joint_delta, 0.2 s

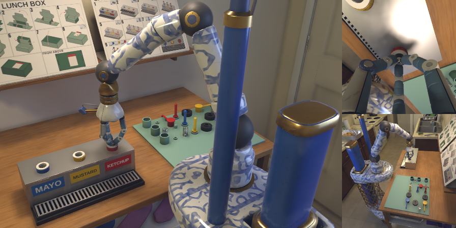R joints -11 22 31 111 -14 50 109, 393 251 147, 0 1 -100, 50 -87 -1, 10, tips 0 -13 147, 11 7 146, -11 6 147. Torso joints 578. Base. Camera -550 630 790, 73 -49 -47, -54 -84 2

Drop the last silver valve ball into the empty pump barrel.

R508503509502494498506490t500507497i493496496m507494496 B500500500
